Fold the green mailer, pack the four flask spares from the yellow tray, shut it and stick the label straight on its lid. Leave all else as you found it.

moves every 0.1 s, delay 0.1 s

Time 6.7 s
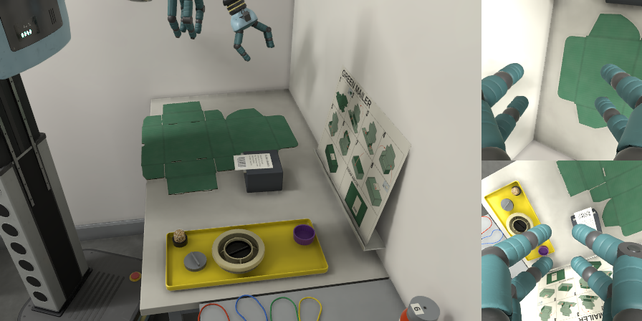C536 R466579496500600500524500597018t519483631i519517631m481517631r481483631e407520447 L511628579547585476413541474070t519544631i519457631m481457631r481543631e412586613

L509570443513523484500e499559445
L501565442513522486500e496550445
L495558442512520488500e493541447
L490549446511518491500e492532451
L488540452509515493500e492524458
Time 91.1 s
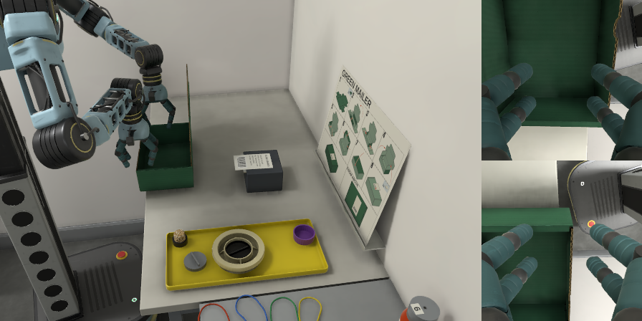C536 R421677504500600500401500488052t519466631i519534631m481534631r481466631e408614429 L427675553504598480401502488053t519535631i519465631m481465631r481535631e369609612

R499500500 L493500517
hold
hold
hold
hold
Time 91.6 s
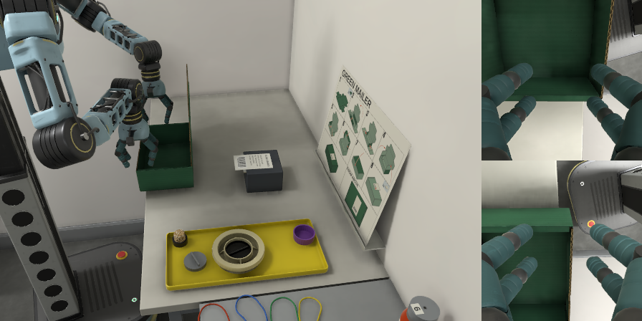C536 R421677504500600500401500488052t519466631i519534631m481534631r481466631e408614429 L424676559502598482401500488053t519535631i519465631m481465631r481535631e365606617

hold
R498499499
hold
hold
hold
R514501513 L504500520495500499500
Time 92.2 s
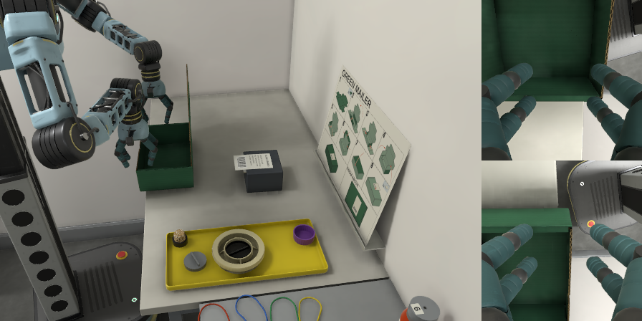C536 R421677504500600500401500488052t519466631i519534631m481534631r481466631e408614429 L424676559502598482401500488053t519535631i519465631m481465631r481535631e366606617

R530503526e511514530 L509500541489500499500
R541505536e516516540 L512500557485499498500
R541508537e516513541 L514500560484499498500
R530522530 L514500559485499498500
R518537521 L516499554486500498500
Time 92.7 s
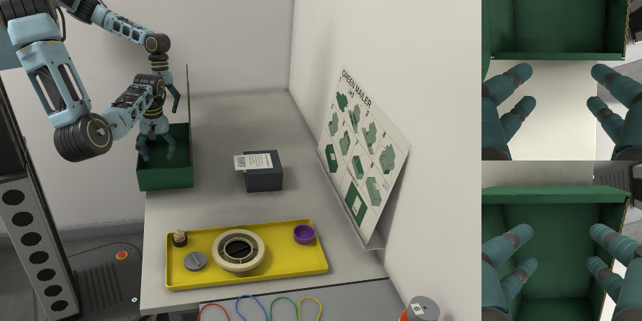C536 R435680516499600499401499488052t519466631i519534631m481534631r481466631e413619441 L429676578504594465401500488053t519535631i519465631m481465631r481535631e359602624

R507549513 L524498540490500498500
R501551509 L534498525494500499500
R499541504 L538498507
R499528501 L535498494
R499518499 L521499480
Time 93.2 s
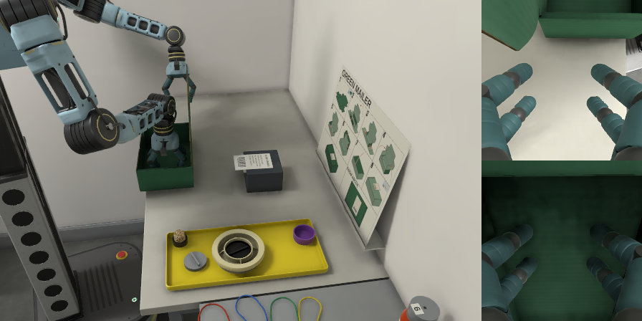C536 R438699522499600499401499488052t519466631i519534631m481534631r481466631e413622453 L442675592505588453401499487053t519535631i519465631m481465631r481535631e366601622

R498514499 L505499473501500499500
L486499478
R498509498 L474500489
Rm500501501 L468501494500500497500
Rr500500501 L468502491501500493500
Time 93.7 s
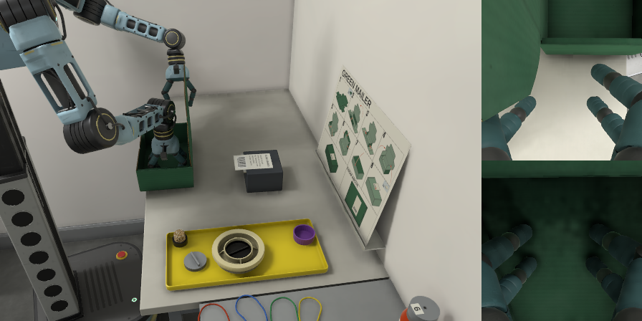C536 R438702522500600500401500488052t519465631i519533630m481533630r481466631e413622454 L440675584506589454401501487054t519535631i519464631m481465631r481535631e367602620

Ri500502501m500502501 L470502483505500490500e464497517
R498509498t499500501 L473502476508500488500i500505499
L482500466511499489500i500507499
Rm500501501 L493499459512499492500i500507499
Ri500500501 L509498457510499495500i500507499
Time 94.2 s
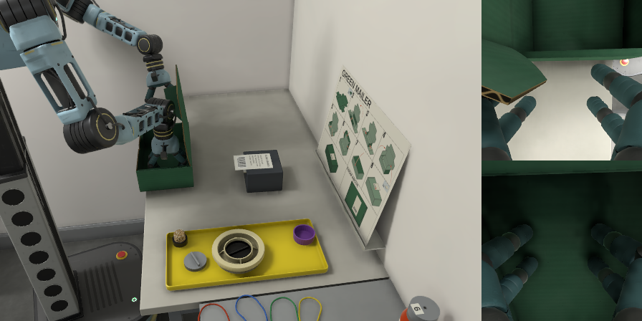C536 R438702522500600500401500488054t518465631i519535631m481535631r481466631e413623454 L429676576521591464402517487055t519535631i519463631m481465631r481535631e353602626

Rm500500501r500499501 L523498460507499498500i500506500
L536499468
Ri500499501m500499501 L541499476
L531499485i500498501
L512500492i500496501
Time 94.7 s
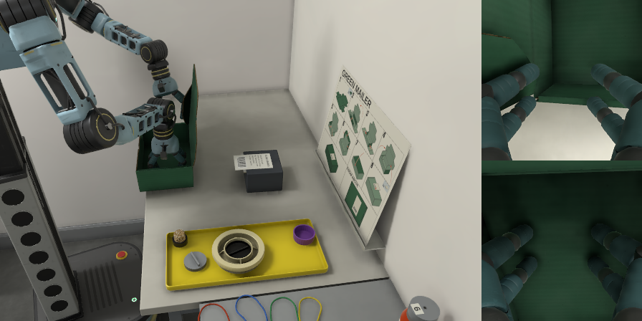C536 R438702522500600500401500488053t518466631i519535631m481535631r481466631e413623454 L441676562523593472403521487047t519535631i519472630m481465631r481535631e363607617

L483500496i500495500
Ri500498501m500498501 L457500496i500495500
Rt500500501 L441500495i500495500
L439500494501500501500i500496500
Rt501500500 L459501490505500505500i500496500e486500505
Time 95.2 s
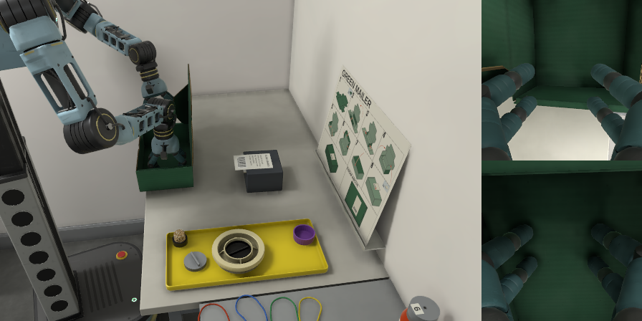C536 R438702522500600500401500488053t518466631i519535632m481535632r481466631e413623454 L428675559524593472403521487052t519535631i519467631m481466631r481535631e358608619

R500509497i500498500m500498500r500499500 L483502485510499510500i500498500
R500504497 L502502482514499513500i500500501
R500496496t500501500 L507502481515498514500i500501500
R499479491t500501500 L507501482516498513500
R496460487 L505500483515498512500
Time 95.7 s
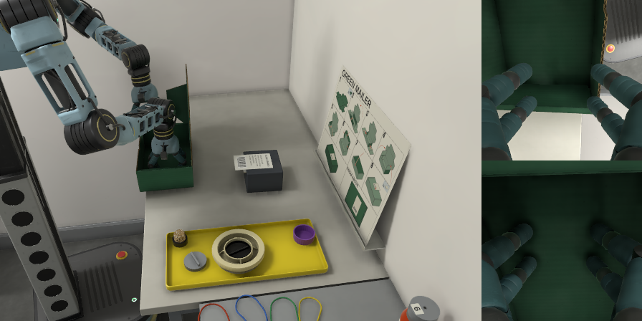C536 R438701521499600500401499488052t519466631i519534632m481534632r481465631e413623454 L422677553509599489401508488053t519535631i519465631m481466631r481535631e361611615

R493448483501500500500i500501500m500501500r500501500e500491471 L501499487510499508500
R492447479502500500500e499488468 L499499493505500504500
R495456470507500501500e496481455
R498468460512500502500e494471441
R500478452516500503500
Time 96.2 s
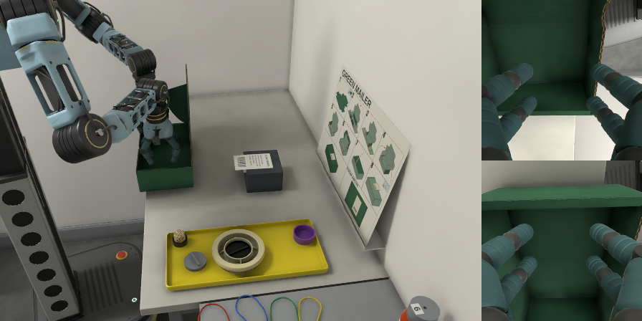C536 R436680512500600506401500488052t519466631i519534632m481534632r481466631e413618440 L422676550500600500401500488053t519535631i519466631m481466631r481535631e371612605

R501483451517500502500
R501489466512500501500
R500494484
R499498497502500501500
hold
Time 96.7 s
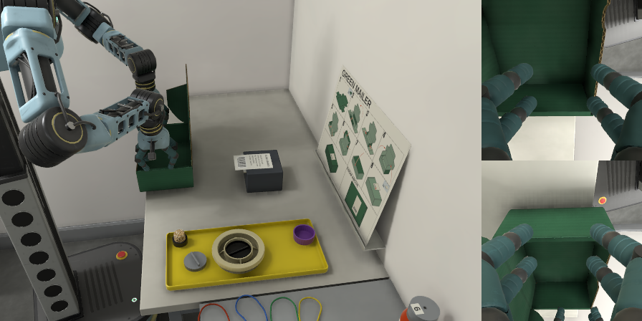C536 R437675497497597524401500488052t519466631i519534632m481534632r481466631e410602416 L423676549500600500401500488053t519535631i519466631m481466631r481535631e371612606

hold
hold
hold
hold
R508501483506499501500 L517505504500499500500
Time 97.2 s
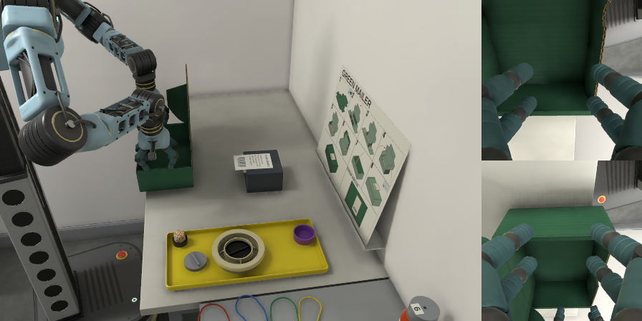C536 R437675497497597524401500488052t519466631i519534632m481534632r481466631e410601416 L423677550500600500401500488053t519535631i519466631m481466631r481535631e371612606

R519502466513498502500 L533513507500498500500
R529502454518498502500 L535528504
R534501455518499501500e509454480 L523541499
R539499470512500500500 L510550495
R541498488506501499500 L502551494
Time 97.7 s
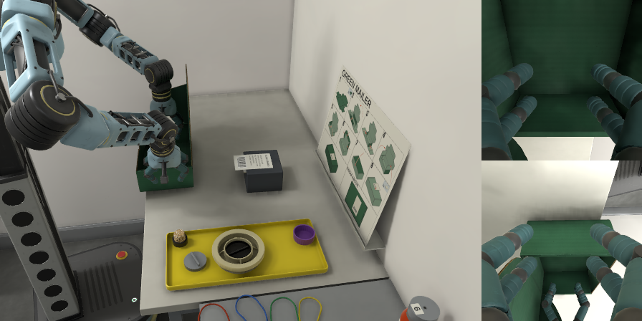C536 R447676483493590543401499485052t519466631i519534632m481534632r481466631e413585407 L434688550499600500401499486053t519535631i519466631m481466631r481535631e377612599

R536497507 L499540496
R528497517501500500500 L498527499
R512498525 L499518500
R497499526 L499514500
R480499517 L498509500
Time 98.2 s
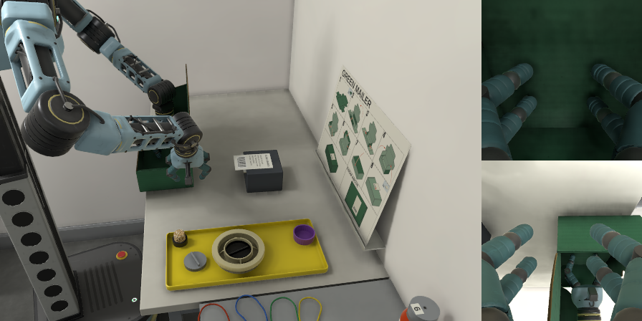C536 R460675487493588546401500486052t519466631i519534632m481534632r481466631e415592412 L434702549500600500401500486053t519535631i519466631m481466631r481535631e377615590

R472500504500500499500
R467501498500500496500
R466502500500500493500 Lt500499501m500500501
R465502508498500490500 Li500501501
R466501517496500487500 Lr500499501
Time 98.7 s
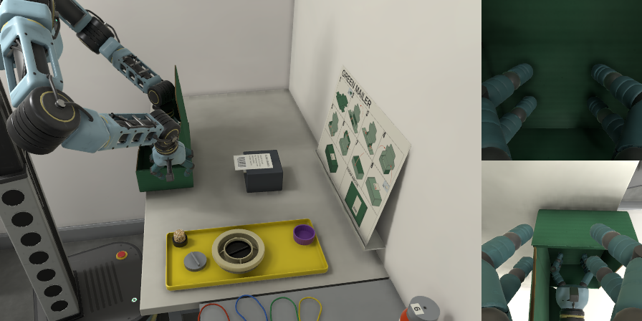C536 R447675489499589546401506486052t519466631i519534632m481534632r481462632e413589409 L434702549500600500401500486053t518535631i519466631m481466631r481535631e378615589

R473500528492500487500r500505500 L498508501i500500501
R483499538490501488500r500506499e474547521
R499498543491502492500r500506499
R513498544494502495500r500505499
R526498540
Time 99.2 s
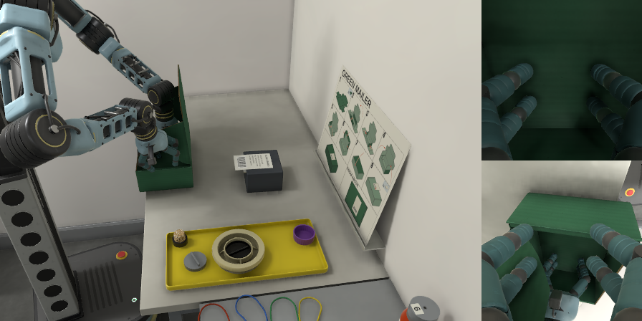C536 R440676502514593535403520486052t519466631i519534632m481534632r481467631e404601414 L434702549500600500401500486053t518534631i519465631m481466631r481534631e378615589

R532499534r500501500
R526499522
R511500510r500497501
R482500499r500496501
R457500493r500495501e478495485
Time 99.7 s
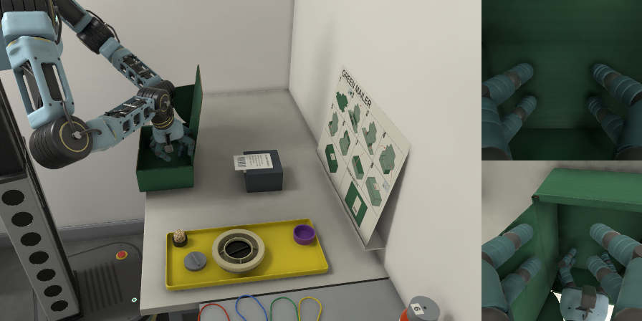C536 R449676513516593534403521486052t519466631i519534632m481534632r481470630e408612426 L434702549500600500401500486053t518535631i519466631m481466631r481534631e378615589

R441500489e470492481
R439500488499499501500r500496501e470489480
R452499482496494501500r500497500 Lr500499501
R469498475493487502500r500499500 L498508501t500498501
R484497473490481502500 L498503501t500498500
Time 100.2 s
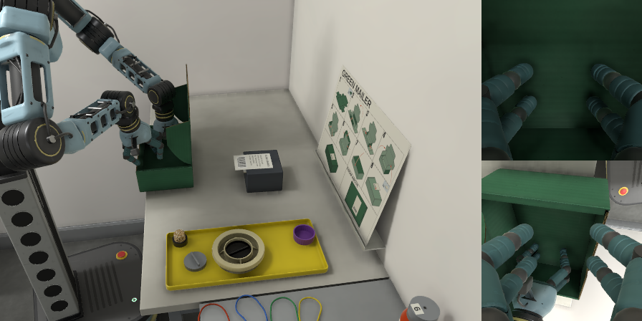C536 R426675506514594532404521482052t519466631i519534632m481534632r481465631e398607418 L434702549500600500401500486053t518534631i519465631m481466631r481534631e378615589

R492496475488477502500r500501500 L498495501t500493500i500506500m500506500r500494500
R495495478488476502500 L495476500t500487500i500512500m500512500r500487500e497497518
R495494478487475502500 L491456498t500487500i500512500m500512500e496493526
R493494478487475502500 L485445496499500499500t500494500i500511500m500511500r500494500e494492529
R494494480488477502500 L481446492497500500500t500496500i500506500m500506500r500495500
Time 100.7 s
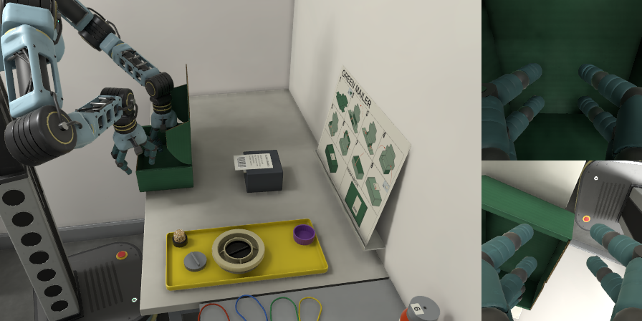C536 R422673495503598518416512447052t519466631i519534632m481534632r481466631e406599413 L433692549500600500401500486030t518521631i519475632m481475631r481523632e377614594

R496497486491484502500 L473462480492500499500t500493498i500509497m500509497r500490497
L465479469487500499500t500483494i500522491m500522491r500475490
R499500498 L459492461484500499500t500501500i500501500m500501500r500499500
L459497461483500498500i500495502m500495502r500506502
L471499472488500499500t500509503
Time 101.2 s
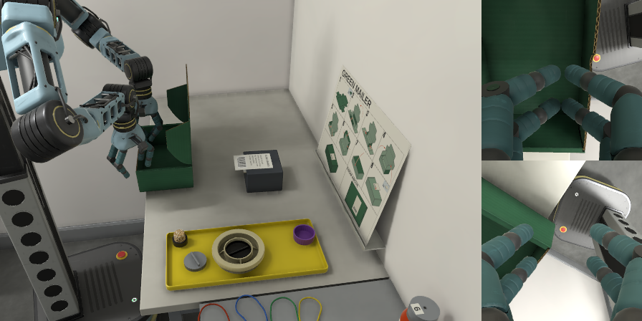C536 R421672490498600508427504432052t519466631i519534632m481534632r481466631e410597413 L419680537503599484401500486008t518513629i519489628m481489628r481510628e369615602

hold
hold
hold
hold
R499499499500511500500 L498512501
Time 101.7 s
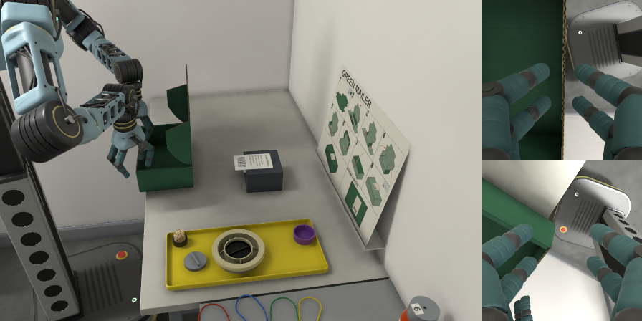C536 R421672490498600508427504432052t519466631i519534632m481534632r481466631e410597413 L414680531503597476401500486022t518519631i519481631m481481631r481519631e364617602

R499498497500522500500 L498524501
R500498496499530501500e489502497 L498532501500501499500e499503495
R500498495499532501500e488503498 L498532501t500495500i500505500m500505500r500495500
R500498496499532501500e488504498 L499522501
R500498496499531501500e488503499 L499511501t500495500i500505500m500505500r500495500
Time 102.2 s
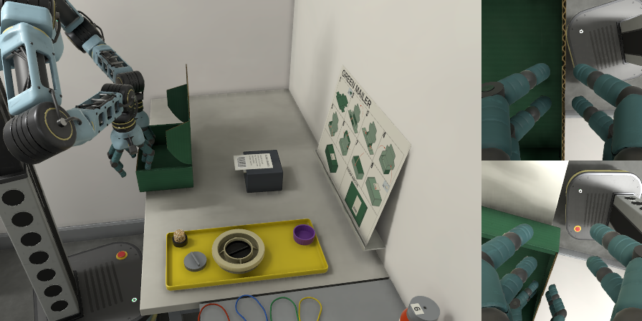C536 R421672488500600508407503462052t519466631i519534632m481534632r481466631e407597412 L414691531503597477401500487018t518517631i519483631m481483631r481517631e363618600

R500498496499531501500e488504499 Lt500495500i500505500m500505500r500495500
R501498495499532501500e487504500 Lt500495500i500505500m500505500r500495500
R501498495499532501500 Lt500495500i500505500m500505500r500495500
R500498496499532501500 Lt500495500i500505500m500505500r500495500
R500498496499531501500 Lt500495500i500505500m500505500r500495500
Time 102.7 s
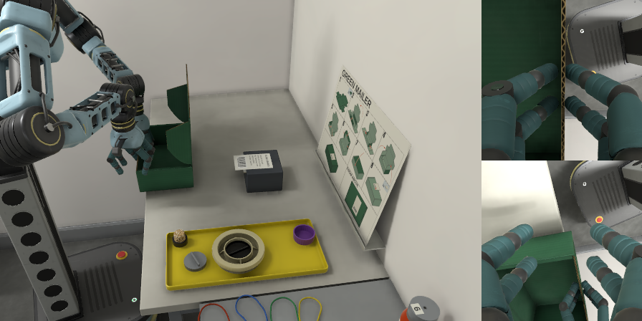C536 R422671486502600506401501511052t519466631i519534632m481534632r481466631e402599411 L414692531504597476401500487004t518509631i519490631m481490631r481510631e363619600

R500497496499531501500 L501499501500499500500t500495500i500505500m500505500r500495500
R501497496499531501500 L509499508500497500500t500495498i500508497m500508497r500493497
R500498496499532501500e481508504 L519500516500494500500t500484491i500524486m500524486r500477486
R501498496499532501500e480509506 L526500522500492500500t500475482i500536472m500536472r500465473
R501498496499532501500e479509507 L528500524499491500500t500473480i500539468m500539467r500463469
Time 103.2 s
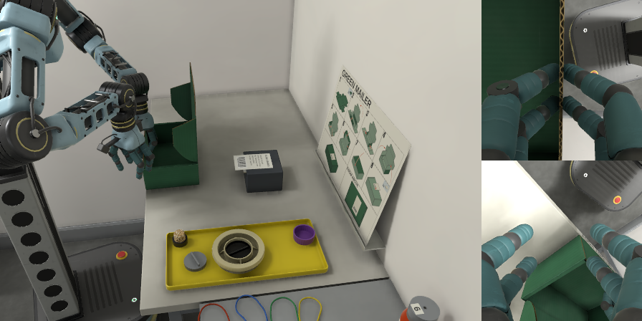C536 R423670484502600504418500557052t519466631i519534632m481534632r481466631e396601412 L419692535504597477402500482000t518506631i519493631m481493631r481506631e364618600

R501498496498531501500e480510507 L529499524500490500500i500538468m500538468
R500498495499531501500 L529499523500490500500t500474482
R500498495499531501500 L529500523500490500500m500537469r500464470
R500498495499532501500 L529499523500491499500i500537469
R501498496499532501500 L528499523500491499500
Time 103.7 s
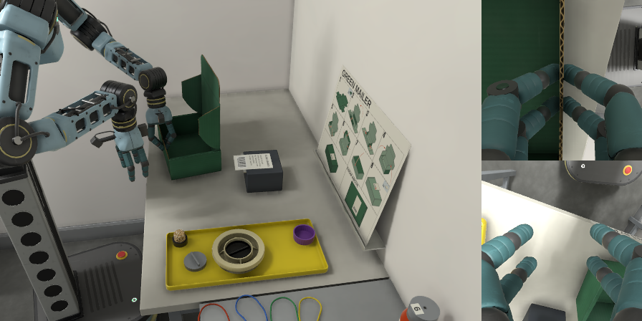C536 R424669482501600501455499589052t519466631i519534632m481534632r481466631e386605415 L432692545507597477405499468000t518506630i519494631m481494631r481506630e368616600

R503498498499529501500 L527499522500491499500
R516498508499517501500 L518500516
R530499518499503500500e522525526 L508500508
R541499526500494500500
R544499529500491500500 L500499500
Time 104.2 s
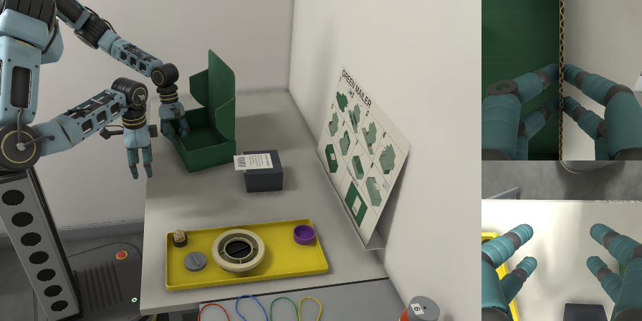C536 R431669485500600500482500598052t519466631i519534632m481534632r481466631e384611422 L441692552510597478409500459000t518506630i519494631m481494630r481506630e372615600

R545499529500491500500
R544499529500490499500
R544498529500490499500
R544498529501491499500
R544498528501491499500
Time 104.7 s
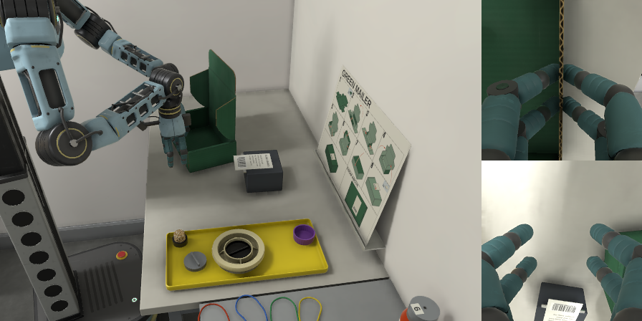C536 R451669498500600499468501595052t519466631i519534632m481534632r481466631e403619436 L441692552510597479409500459000t518506630i519494631m481494630r481506630e372615600

R541499526501492499500
R528499518500494499500
R513499509
hold
hold
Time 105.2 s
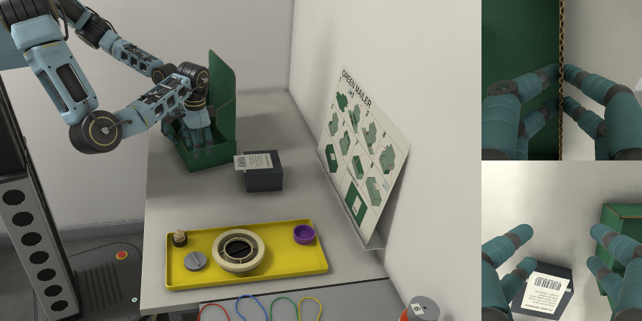C536 R465669507500600499459501591052t519466631i519534632m481534632r481466631e416620448 L441692552510597478409500459000t518506630i519494631m481494630r481506630e372615600

hold
B499499501
B496492510
B490479524
B486470534
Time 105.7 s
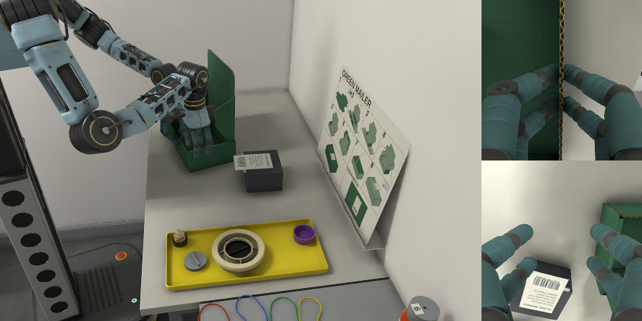C536 R465668507500600499457501590052t519466631i519534632m481534632r481466631e417620447 L440692553510597478410500457000t518506630i519494631m481494631r481506630e371615599

Lt500475483m500538468 B486472532
B491483518
hold
hold
hold
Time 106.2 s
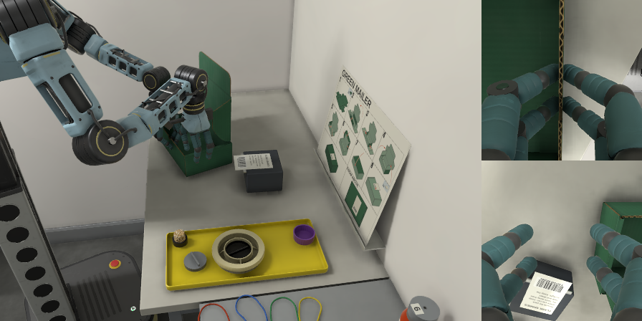C536 R465669502500600500451500587052t519466631i519534632m481534632r481466631e422620441 L437692546512597480413501451000t518506630i519494630m481494631r481506630e364615588

hold
hold
hold
hold
L499500501499500500500
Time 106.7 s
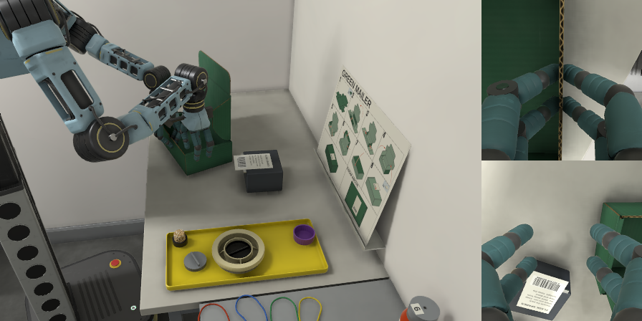C536 R465668504500600500451500587052t519466631i519534632m481534632r481466631e422620441 L437692547512597480413501451000t518506630i519494630m481494630r481506630e364615589

hold
hold
hold
hold
hold
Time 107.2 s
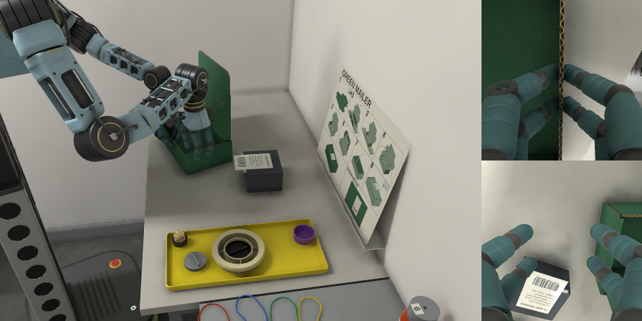C536 R465668504500600500451501587052t519466631i519534632m481534632r481466631e422620441 L437692548512597479413500451000t518506630i519494630m481494630r481506630e364615589

R499499500 L499499500
Re502505501 Le500504502
Re503509501 Le500508504
R499499500e503512501 Le499511505
R499498500e504513501 L499498500e499512506
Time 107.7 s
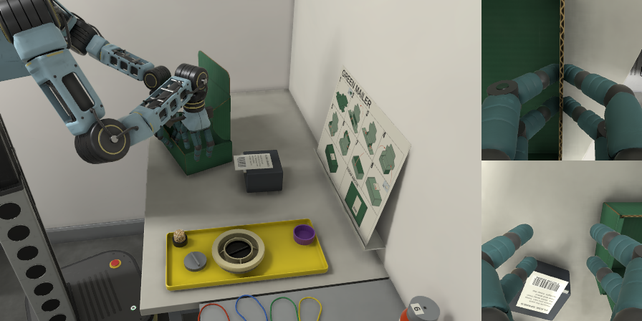C536 R465669504500600500451501587052t519466631i519534632m481534632r481466631e422621441 L437692548512597479413500451000t518506630i519494630m481494630r481506630e363616589

Re504514502 Le500513506
Re505517502 Le500515506
Re506519503 Le500517507
Re506520503 Le500518507
R499499500e507521504 Le501519507
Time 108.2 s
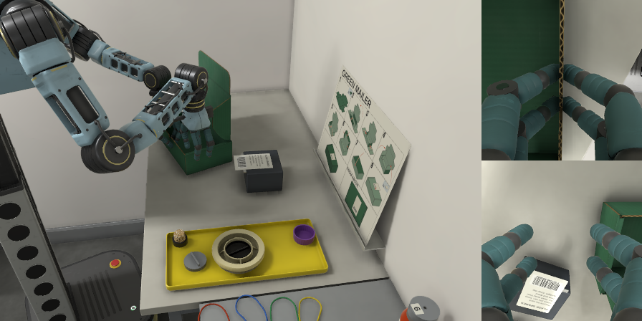C536 R465668504501600500451501587052t519466631i519534632m481534632r481466631e424628441 L437692548512597479413500451000t518506630i519494630m481494630r481506630e363622592

Re507522504 Le501519507
Re508522505 Le502520507
Re511520503 Le502520506
Re518514497 Lt500475484i500538468m500538467e502520505
Re524507491 Le503520505
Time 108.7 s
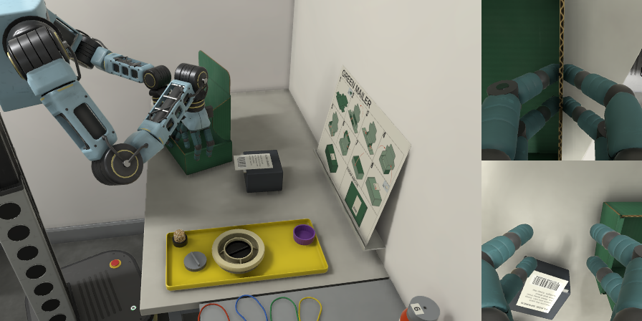C536 R465668504501600500451500587052t519466631i519534632m481534632r481466631e427638442 L437692548512597479413500451000t518506630i519494630m481494630r481506630e363631595

Re527503489 Le503520505
Re526502490 Le504520505
Re523503492 Le504520505
Re521504494 Le504519504
Re518505496 Le505519504
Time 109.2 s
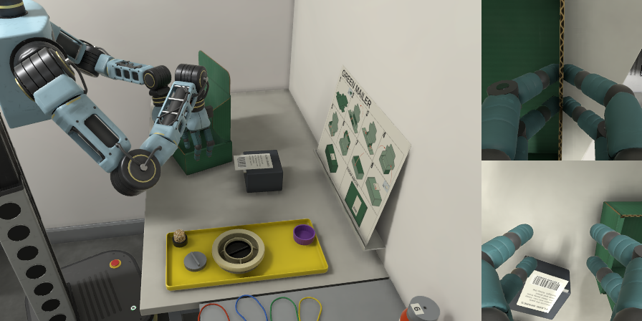C536 R465668504501600499451501587052t519466631i519534632m481534632r481466631e437640438 L437692548512597479413500451000t518506630i519494630m481494630r481506630e364640598

R499500500e516504497 L499500500e505517503
Re513503498 Le504515502
Re511502498 Le503512502
Re508502499 L499500500e503509501
R499500500 Le502507501
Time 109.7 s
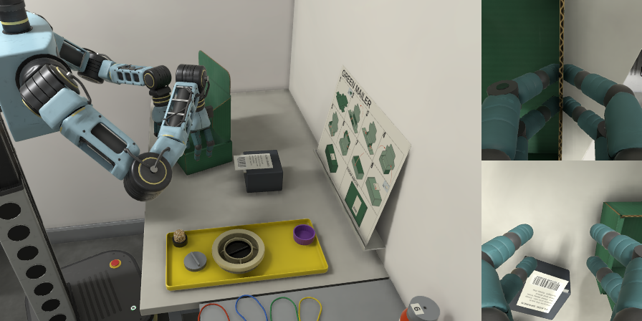C536 R465668504501600499451501587052t519466631i519534632m481534632r481466631e444642437 L437692548512597479413500451000t518506630i519494630m481494630r481506630e366647599

R499500500
hold
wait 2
Rt500494500i500506500m500506500r500495500
Rt500476500i500523500m500524500r500477500
Rt500456493i500545492m500545492r500455492
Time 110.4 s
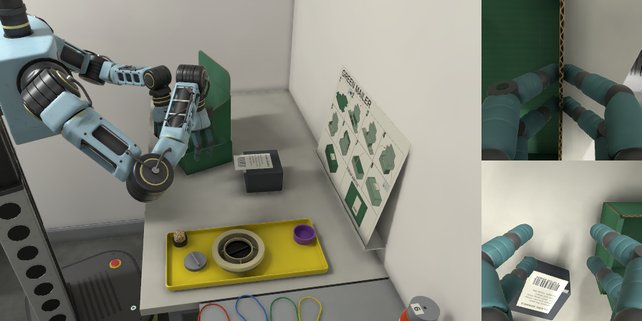C536 R465668504500600500451501587054t519465631i519535632m481535632r481465631e445642436 L437692548512597479413500451000t518506630i519494630m481494630r481506630e366649599

Rt500451484i500549485m500549485r500451485
Rt500465484i500541481m500541481r500459481
Rt500480486i500524485r500476485
hold
Li500537468m500537467r500465470
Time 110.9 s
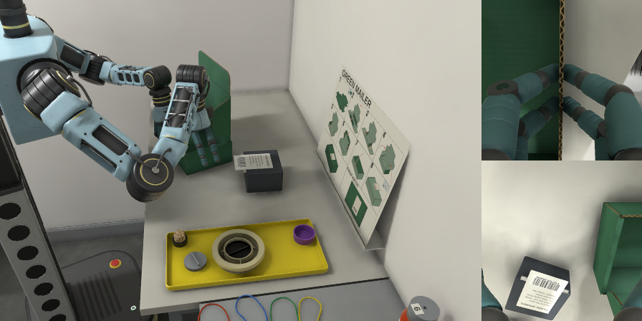C536 R465668504500600500451501587112t519410616i519590617m481590617r481410617e445642436 L437692548512597479413500451000t518506630i519494630m481494630r481506630e366649599

hold
Re507489494
Re513476488
Re517465486
Re515463486 Lt500476485i500538468m500538467r500464471
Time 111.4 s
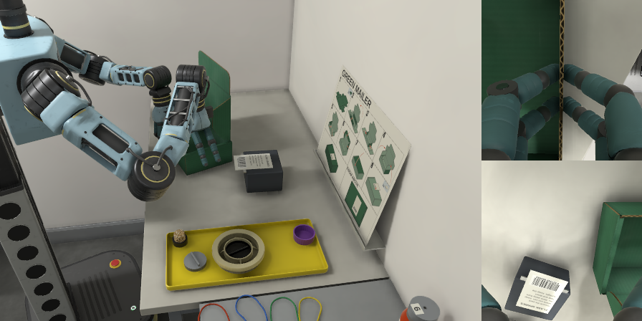C536 R465669504501600499451501587112t519409615i519595613m481594613r481406613e447639435 L437692548512597479413500451000t518506630i519494630m481494630r481506630e366649600

Re513463488
Re511465491
Re508472494
hold
hold
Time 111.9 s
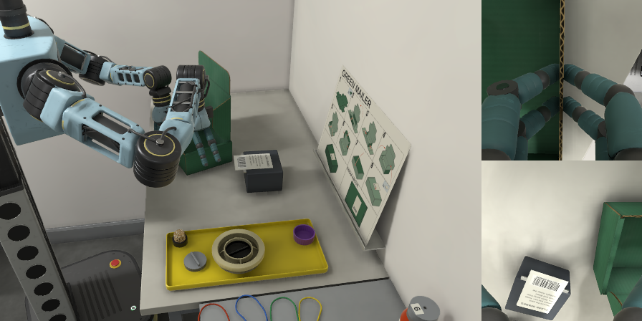C536 R465669504501600499451501587112t519409615i519595613m481594613r481406613e453623430 L437692548512597479413500451000t518506630i519494630m481494630r481506630e366649600

hold
hold
R507502481t500506504i500488508m500488508r500512508 L499500500t500486493i500524485m500524485r500478487
R516506461 Lt500499499i500502499m500502499r500498499
R522508447t500506503m500490506r500507504 Lt500502500i500498500m500498500r500502500
